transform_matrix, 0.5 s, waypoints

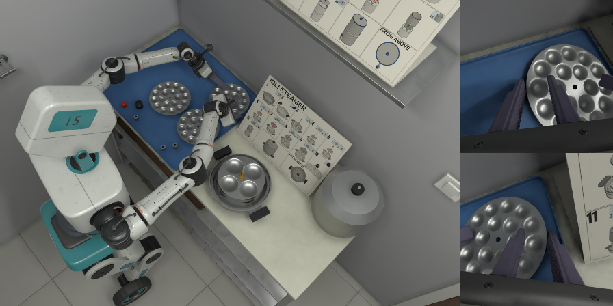R 732 52 870, 62 16 -77, -18 -92 -34, 38. L 765 205 871, 51 -39 -77, -19 -92 34, 38. Base. Camera 55 -707 2394, 31 35 -88, 82 -57 6
right matrix: 0.763 -0.184 0.619 0.732 -0.355 -0.921 0.164 0.052 0.540 -0.344 -0.768 0.870; gripper: 0.038
left matrix: 0.840 -0.192 0.507 0.765 0.026 -0.920 -0.392 0.205 0.542 0.343 -0.767 0.871; gripper: 0.038
base: 0.000 0.000 0.000

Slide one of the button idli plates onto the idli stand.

right matrix: 0.764 -0.184 0.619 0.734 -0.354 -0.921 0.164 0.063 0.540 -0.344 -0.768 0.871
left matrix: 0.840 -0.193 0.507 0.762 0.025 -0.920 -0.392 0.195 0.542 0.342 -0.768 0.871
